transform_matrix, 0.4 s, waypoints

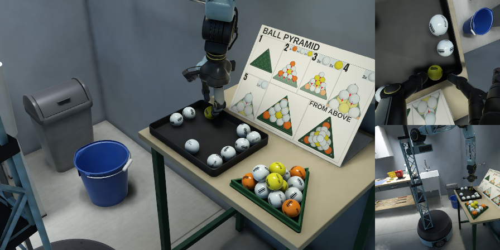R 580 -231 63, 10 16 -98, 56 80 19, 47, tips 0 -36 176, 30 124 157, 0 34 178, -30 124 157. Camera -353 -851 736, 66 51 -56, 59 -80 -3
matrix: -0.821 0.562 0.103 0.580 0.571 0.805 0.161 -0.231 0.008 0.191 -0.982 0.063; gripper: 0.047; thumb: 0.000 -0.036 0.176; index: 0.030 0.124 0.157; middle: 0.000 0.034 0.178; ring: -0.030 0.124 0.157

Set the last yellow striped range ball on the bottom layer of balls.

matrix: -0.820 0.562 0.105 0.579 0.572 0.805 0.159 -0.231 0.005 0.191 -0.982 0.040; gripper: 0.037; thumb: 0.000 -0.031 0.176; middle: 0.000 0.029 0.178
